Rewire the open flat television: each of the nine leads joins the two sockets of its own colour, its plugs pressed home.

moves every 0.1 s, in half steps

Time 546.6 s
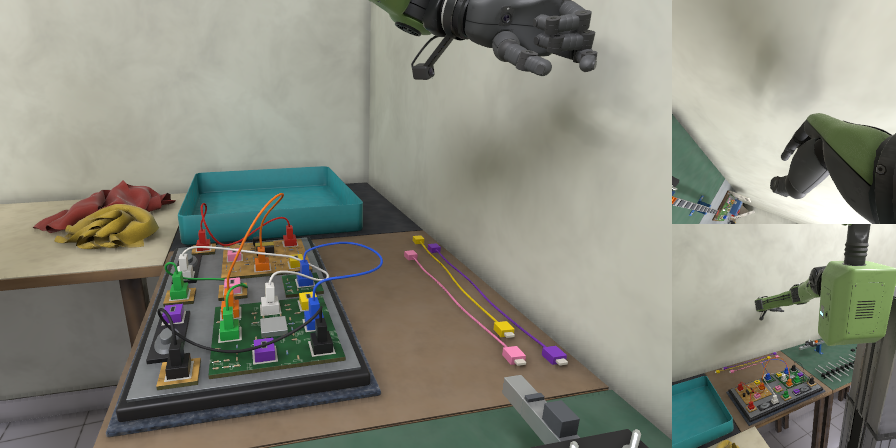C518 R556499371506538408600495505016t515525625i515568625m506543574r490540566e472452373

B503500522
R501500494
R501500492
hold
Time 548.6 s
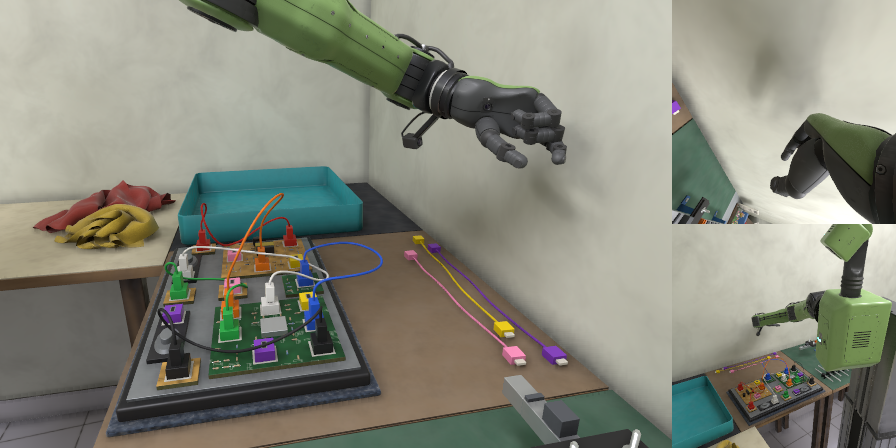C518 R556525376509538408600495508016t515525625i515568625m506543574r490540566e472476378

R502546500e500544500
R502548500e500546500
R500548500e500546500
R500544502e500544500
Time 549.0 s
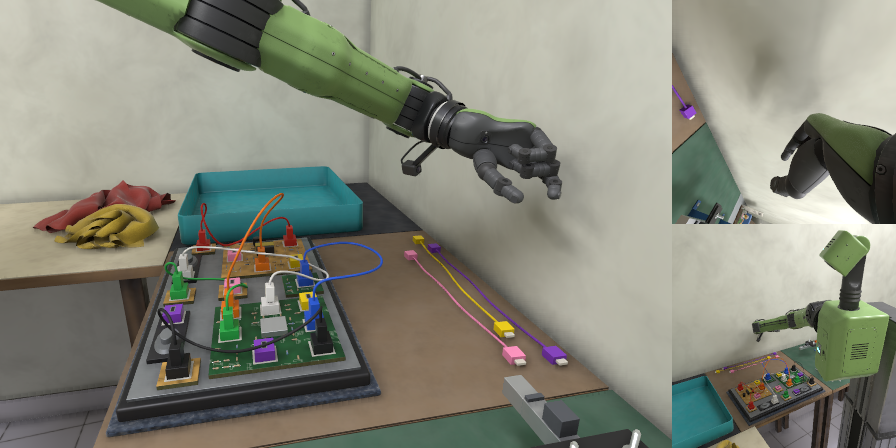C518 R556535376509538408600496508016t515525625i515568625m506543574r490540566e472486378

R500542502e500544500
R502544502e500544500
R500548500e500546500
R500548500e500546500
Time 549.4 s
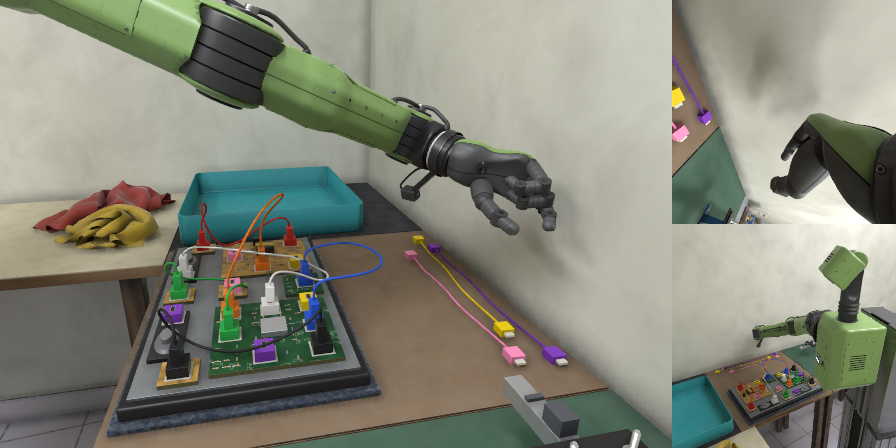C518 R556543376509538408600495508016t515525625i515568625m506543574r490540566e472496378

R500546500e500544500
R502546502e500544500
R502546502e500544500
R500546500e500544500
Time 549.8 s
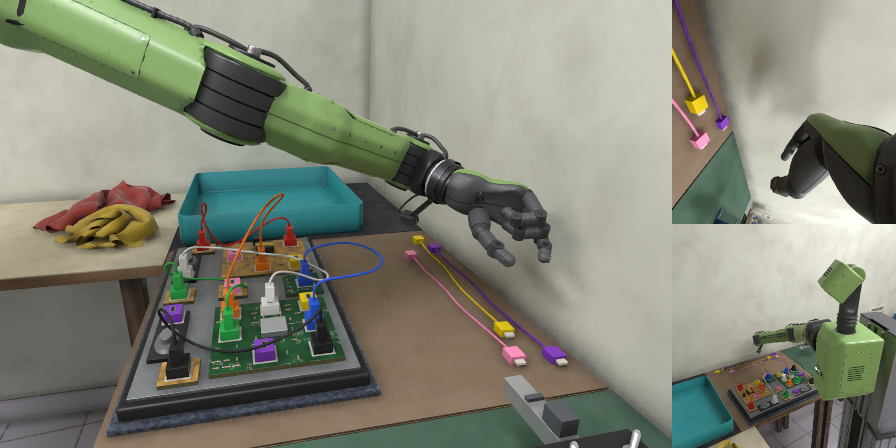C518 R556553376509538408600496508016t515525625i515568625m506543574r490540566e472506378

R500544500e500544500
R500546500e500544500
R502546502e500544500
R500544502e500544500
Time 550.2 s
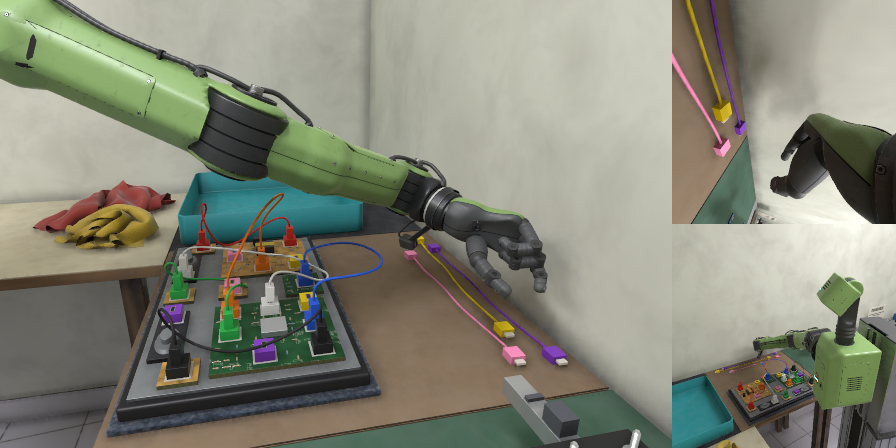C518 R556565376509538408600496508016t515525625i515568625m506543574r490540566e472516378

R500538502e502542500
R500532500e502538500
R500524500e502528500
R500514500e500516500
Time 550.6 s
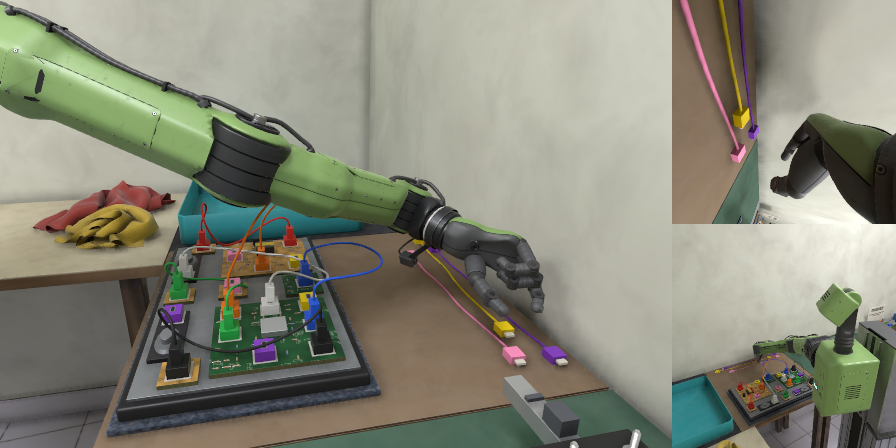C518 R556571376509538408600495507016t515525625i515568625m506543574r490540566e472524378

hold
hold
hold
hold
R497508506502498500500
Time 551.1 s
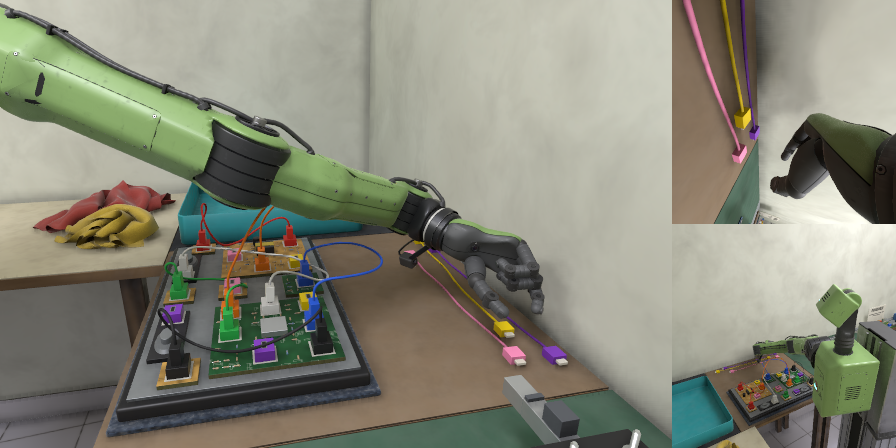C518 R556571376509538408600495507016t515525625i515568625m506543574r490540566e472524378

R498516512504494503500
R498522510503494505500
R499522504504496503500
R500516500502498502500
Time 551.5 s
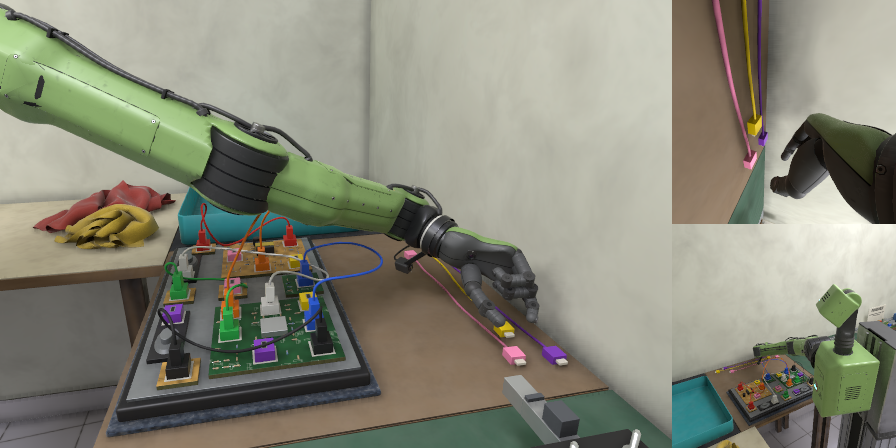C518 R556576378511540409599497511016t515525625i515568625m506543574r490540566e471526378

R498508498500498502500
R498504500
hold
hold
R500500500
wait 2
R500510500502498500500
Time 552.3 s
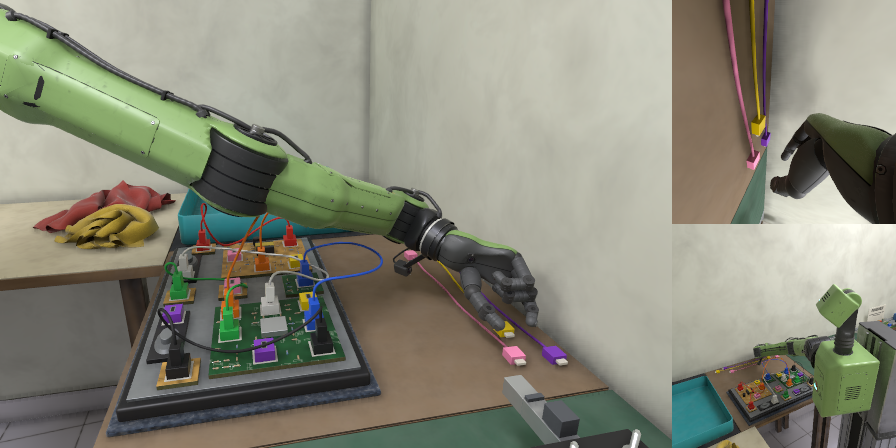C518 R556576377512540409599498512016t515525625i515568625m506543574r490540566e471527378

R500520500504496501500
R498528500504494501500
R498532500506492501500
R498534500506492501500
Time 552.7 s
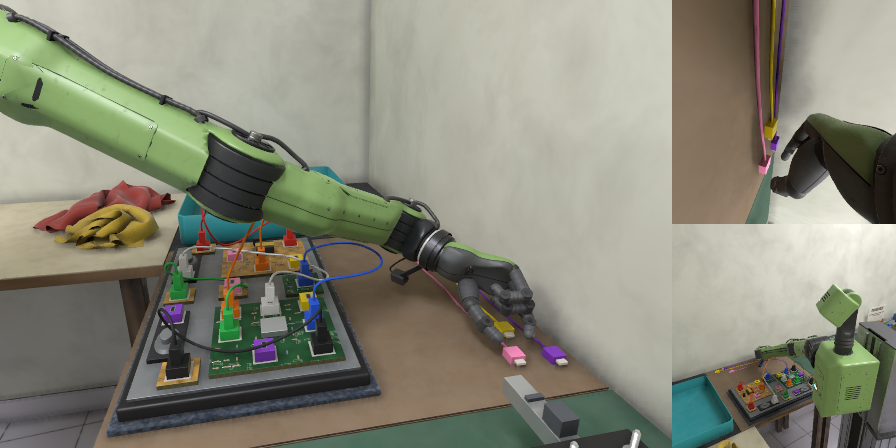C518 R556582377515543411599498516016t515525625i515568625m506543574r490540566e470528377

R500530500506494503500
R500524500504496503500
R500516500504498503500
R500508500
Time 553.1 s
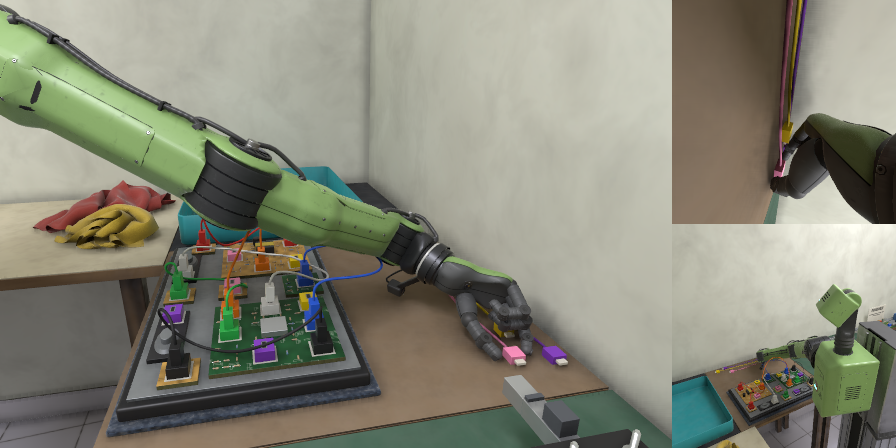C518 R556587377517547413598500519016t515525625i515568625m506543574r490540566e469530377

hold
hold
Rt501505500i500496500
Rt501511500i501489500
Rt501508498i501493498r500500499
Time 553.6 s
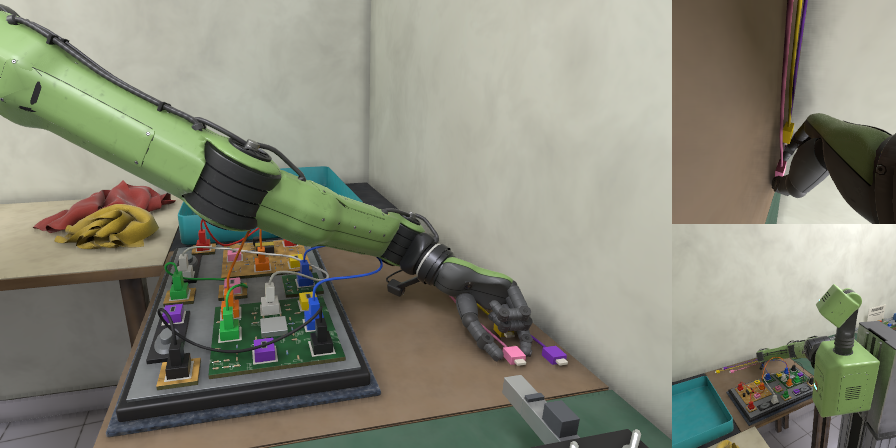C518 R556588377517547413598500519014t514526625i515567625m506543574r490540566e469530377

Rt502515496i502485496m500500497r500500497
Rt502520493i503480493
Rt502519494i503481494m500500497r500500497
Rt502517495m500500497r500500497
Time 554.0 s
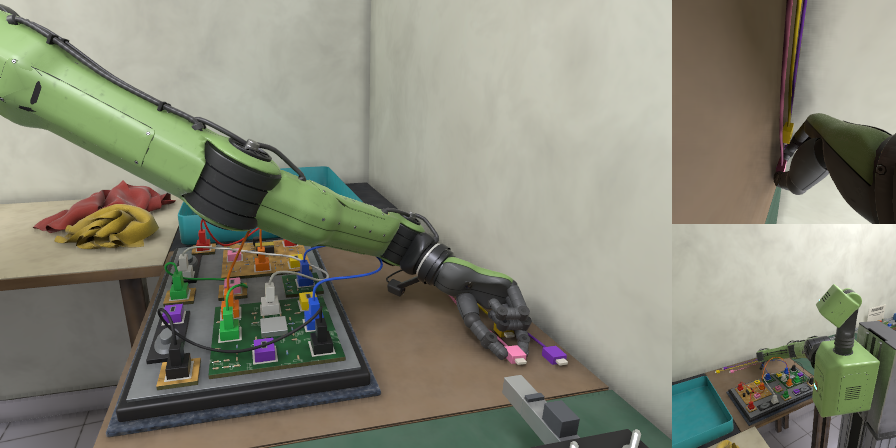C518 R556588377517547413598500519005t514533624i515563625m506543571r490540563e469530377

Rm500500497
Rm500500497r500500497
R498500500m500500497r500501497
R500492500498502498500
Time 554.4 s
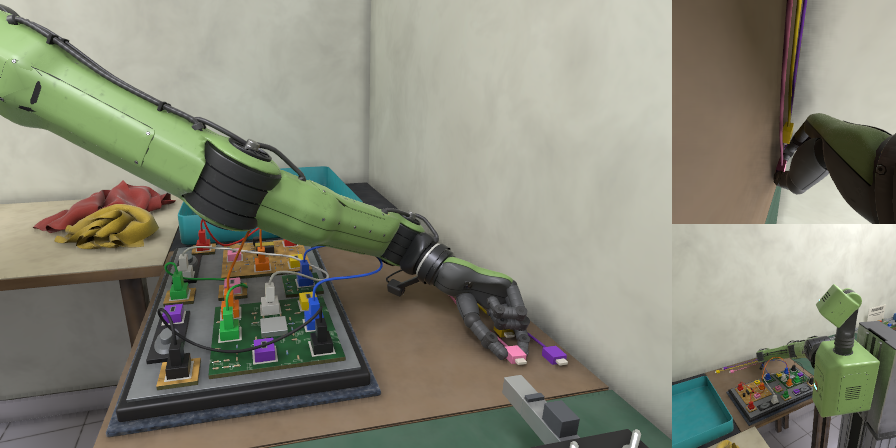C518 R556588378517547413598500519005t514533624i515563625m506543567r490541559e469530377

R499482504496502497500m500500497r500501497
R492472523t502512496i502487496m500500497
R482468548t501507498i501492498r500501498
R471472572502498502500m500501498
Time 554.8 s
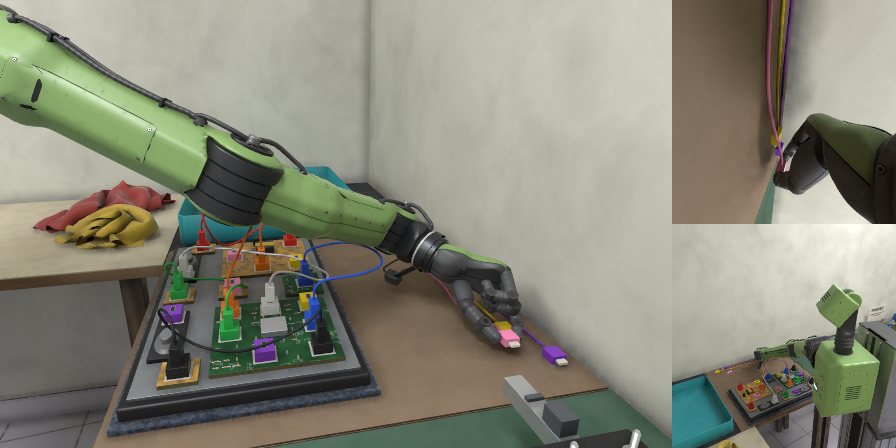C518 R555583381517545412598499518005t514533624i515563625m507543564r490542557e470529377

R464478589507496505500r500501499
R458488598513494508500m500501499
R455494604514492511500
R457498606518492511500
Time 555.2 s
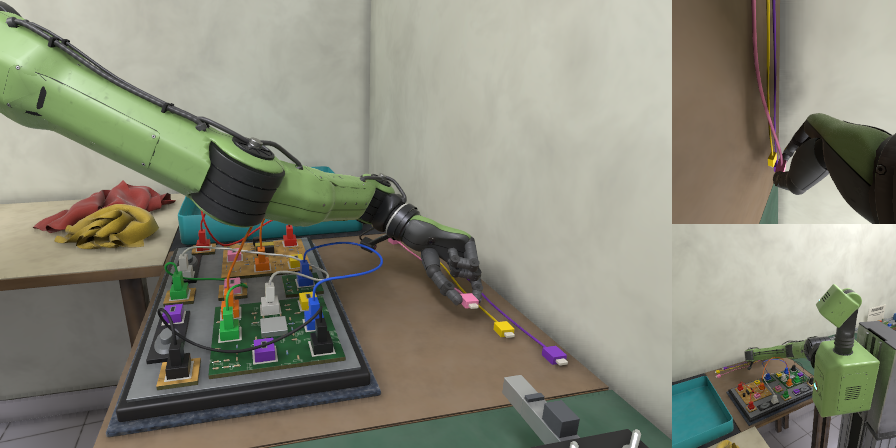C518 R545580403518553417597502523006t514532624i515563625m507545563r490543555e469531382

R461500605520490514500
R467502598520490514500
R471504586518492513500
R478502569514494511500
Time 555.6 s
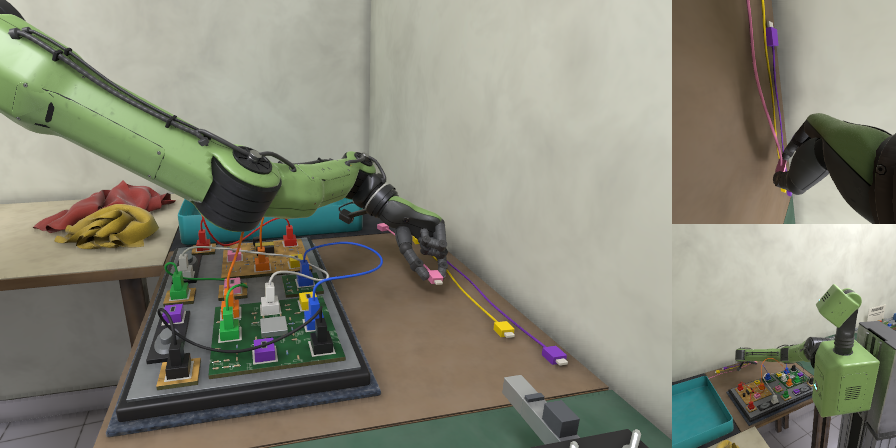C518 R538581425518566427595508530006t514532624i515563625m507545562r490543555e467535391

R485502548509494506500
R494502525506496503500
R499500508
R500500502
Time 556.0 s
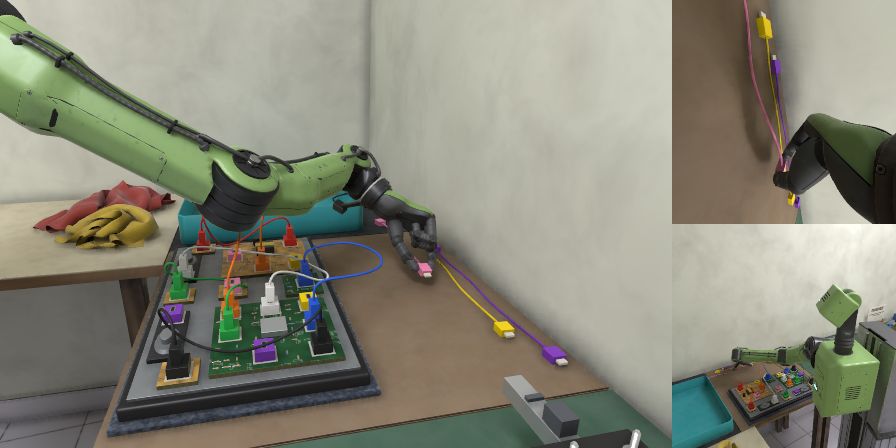C518 R536581432517570430594510533006t514532624i515563625m507545562r490543555e466536395

hold
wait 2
R500498500
R500492500e500492500
R500482500e500482500
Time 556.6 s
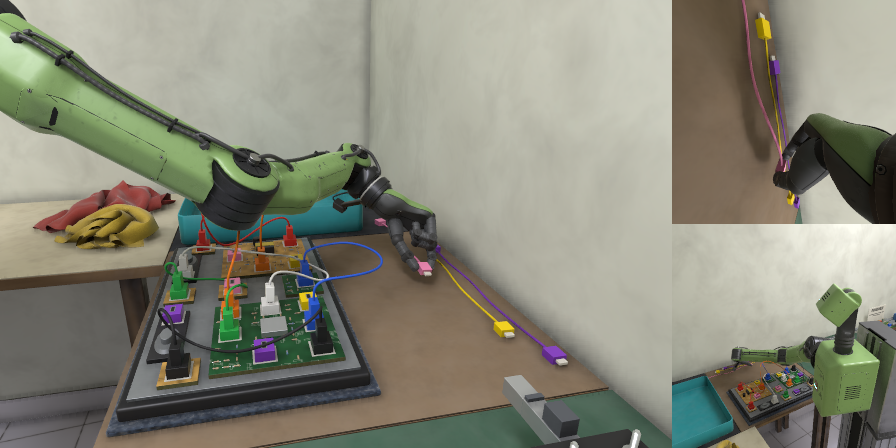C518 R536580432517570430594510533006t514532624i515563625m507545562r490543555e466536395

R500472500e500472500
R498464500e500464500
R498456500e500458500
R498450498e502454500
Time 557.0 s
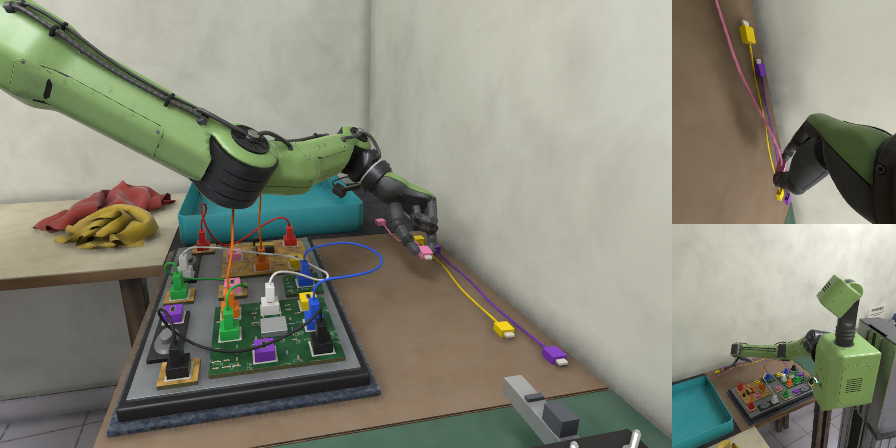C518 R536573432517570430594510533006t514532624i515563625m507545562r490543555e466528395

R500444498e502452500
R500448500e502454500
R500454500e500456500
R498454500e500456500
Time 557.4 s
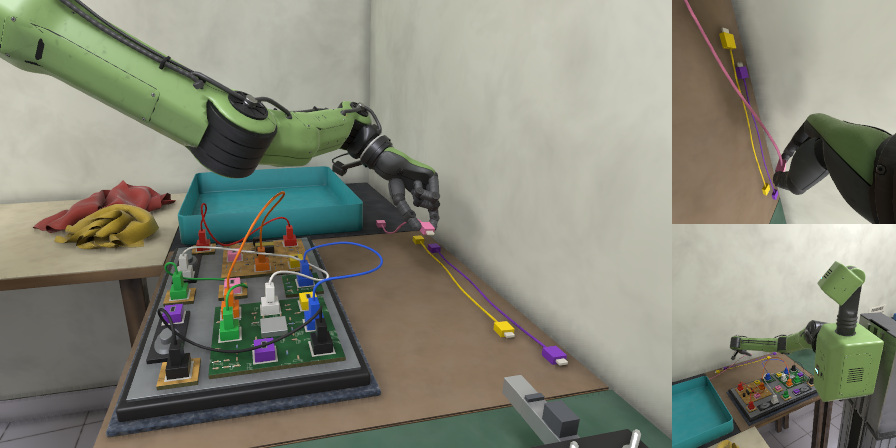C518 R536561432518569430594509533006t514532624i515563625m507545562r490543555e466518395

R498454498e500456500
R500454498e500456500
R500456500e500456500
R498454500e500456500
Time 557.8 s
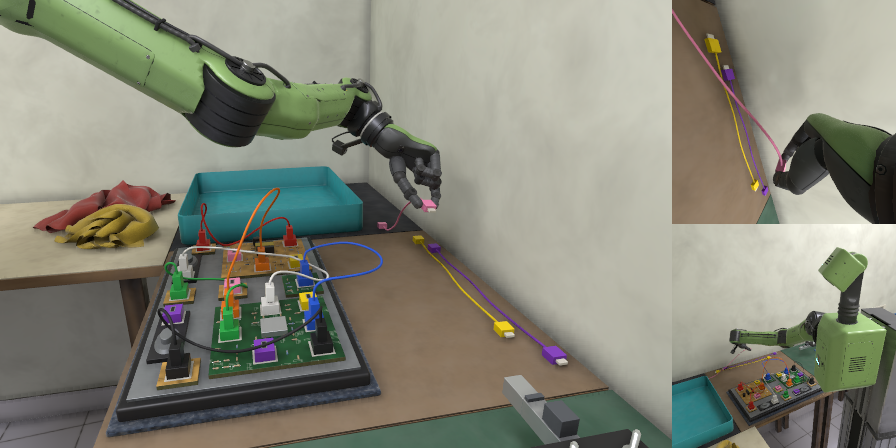C518 R536551432518569430594510533006t514532624i515563625m507545562r490543555e466508395

R498454500e500456500
R500454500e500456500
R500450500e502454500
R498450500e500454500
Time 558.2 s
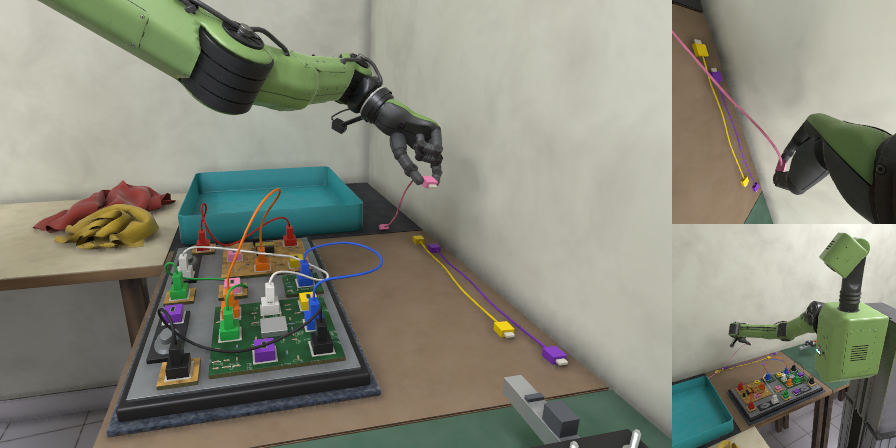C518 R536540432518569430594509533006t514532624i515563625m507545562r490543555e466498395

R498454498e500456500
R500458498e500456500
R500454500e500456500
R500452500e500454500
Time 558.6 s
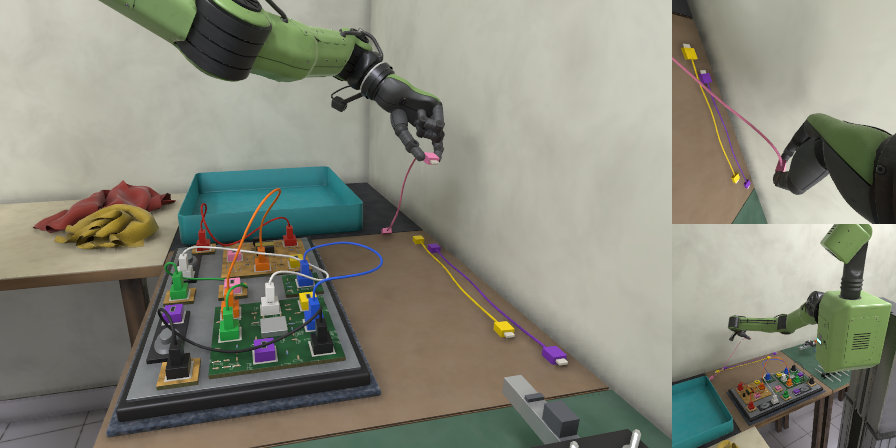C518 R536531432518569430594510533006t514532624i515563625m507545562r490543555e466488395

R498454500e500456500
R498454500e500456500
R498454500e500456500
R500454500e500456500
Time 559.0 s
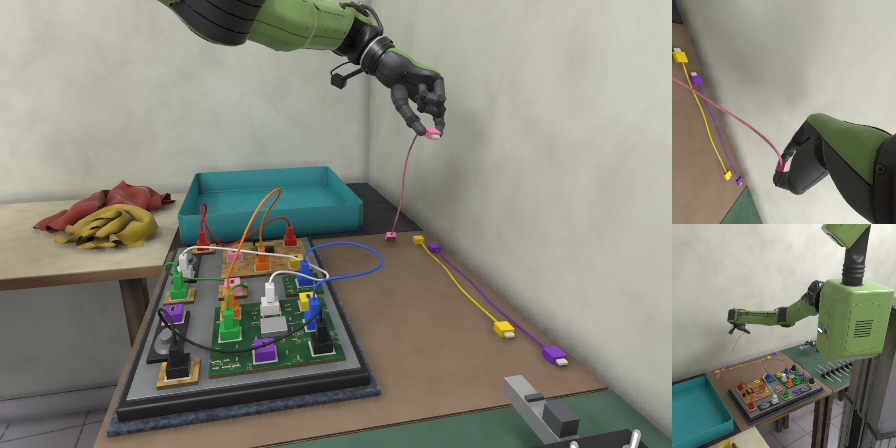C518 R536521432518569430594509533006t514532624i515563625m507545562r490543555e466478395

R500458500e500456500
R500464500e498458500
R498474498e498470500
R498484500e500482500
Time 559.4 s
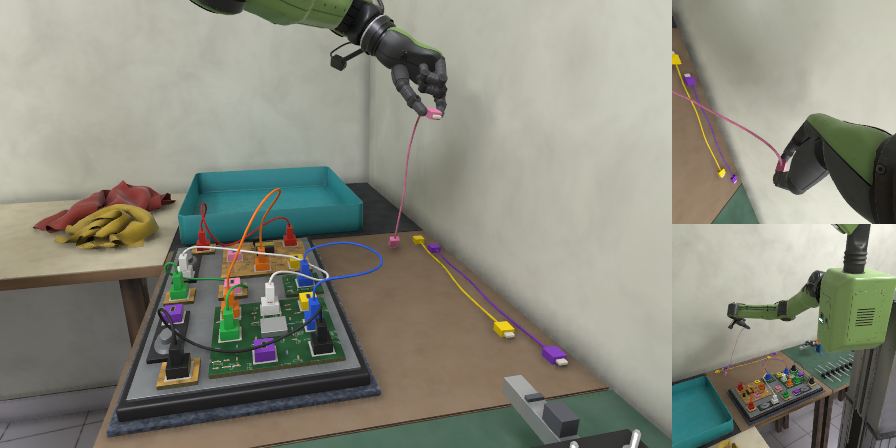C518 R536514431517570430594510533006t514532624i515563625m507545562r490543555e466470395

hold
hold
hold
hold
